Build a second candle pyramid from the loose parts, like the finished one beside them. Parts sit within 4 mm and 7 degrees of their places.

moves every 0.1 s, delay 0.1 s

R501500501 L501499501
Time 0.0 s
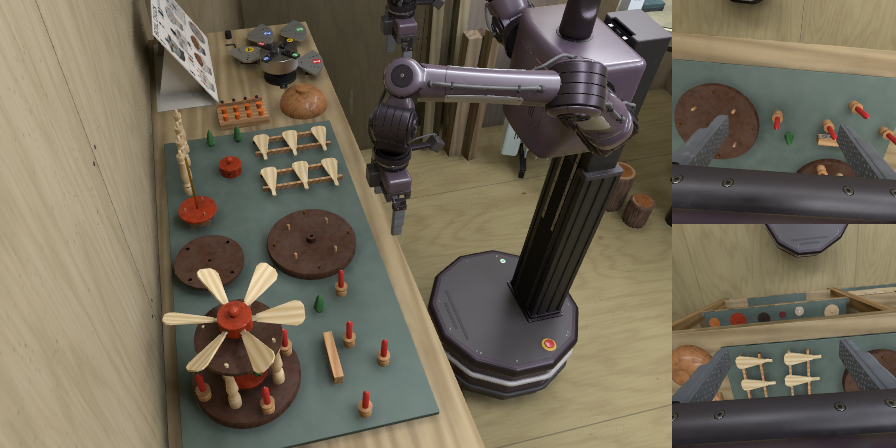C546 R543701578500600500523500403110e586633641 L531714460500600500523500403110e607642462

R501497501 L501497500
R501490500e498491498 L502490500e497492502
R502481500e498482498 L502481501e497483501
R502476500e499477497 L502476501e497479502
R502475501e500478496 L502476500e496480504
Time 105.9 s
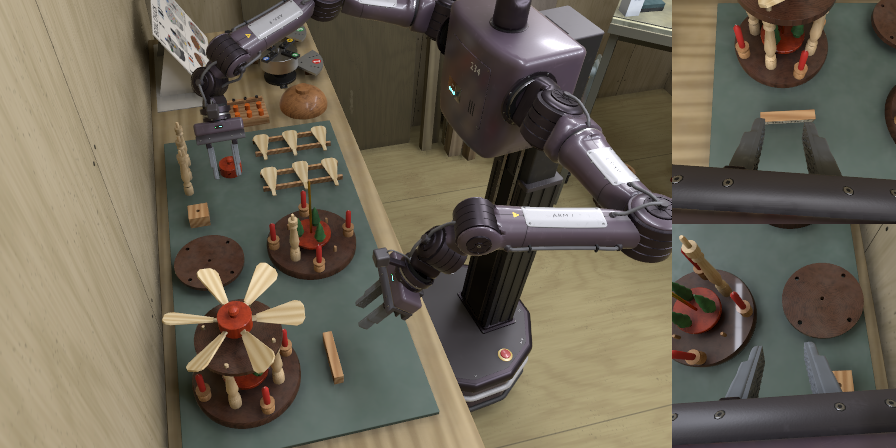C546 R440733511513582445403500477040e499662590 L517733411439579494490500600037e635676416

R467495528500518500500e498506506
R468496528500518500500
R467497528500518501500
R468500528500518501500
R468503529500518500500
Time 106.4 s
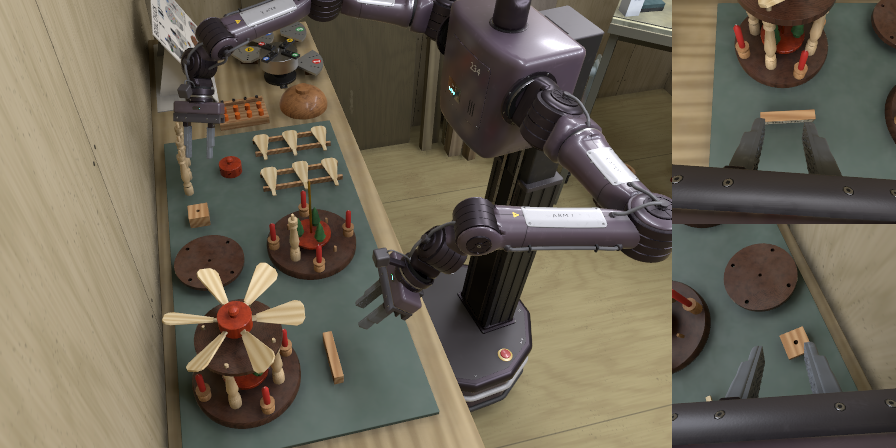C546 R421731525493582443401500511040e499665595 L517733411439579494490500600037e635676416

R470507528500517500500
R473509524500515500500
R480508519500512500500
R487505513500509501500
R494502508500505501500
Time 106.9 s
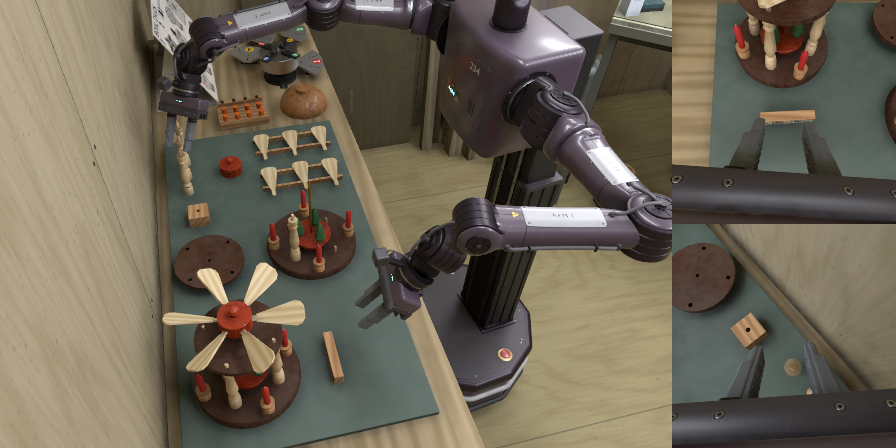C546 R406735537478582447408500538040e498670593 L517733411439579494490500600037e635676416

hold
hold
hold
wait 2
R504500501
hold
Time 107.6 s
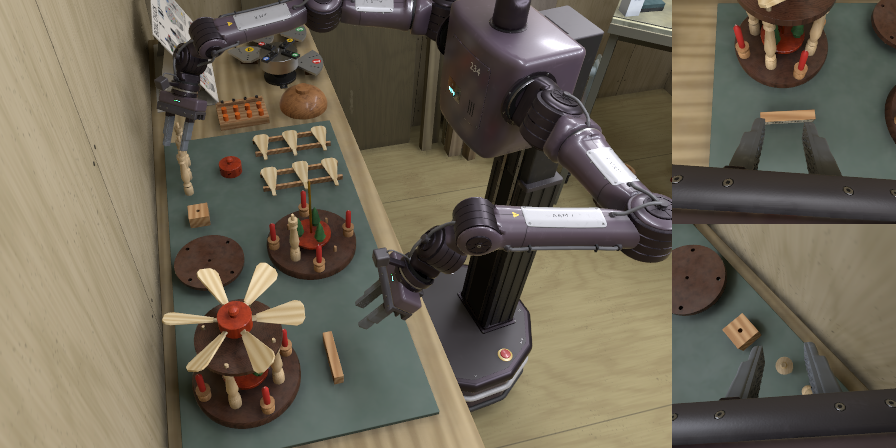C546 R405736538476582448409500541040e498670593 L517733411439579494490500600037e635676416

hold
hold
R503508502499500500500
R503518502
R503525502
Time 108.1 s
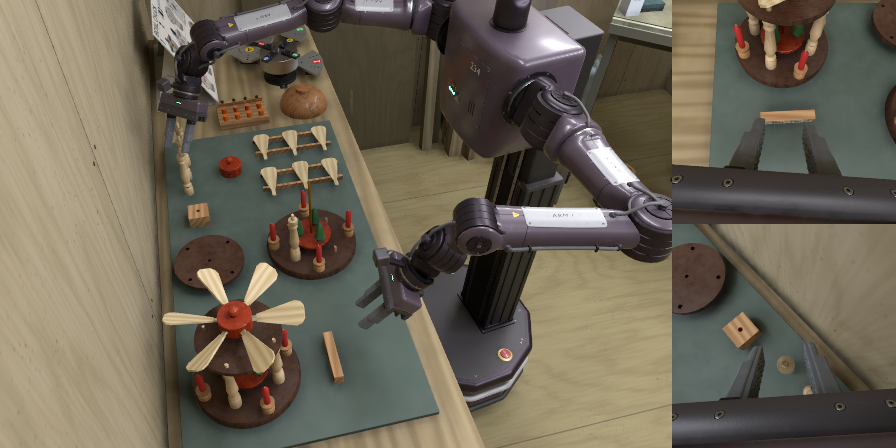C546 R405739539476582448409500541040e498671594 L517733411439579494490500600037e635676416

R503527502
R502523501
R502516501
R503508501
hold
